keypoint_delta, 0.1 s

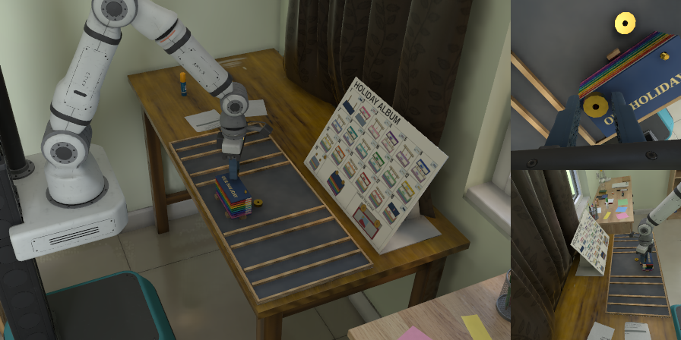R -49 1023 1350, 0 100 0, -13 0 -99, 31. Camera 1112, 0 60 80, 100 -1 0

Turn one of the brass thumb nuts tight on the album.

R500500500496500470504500531
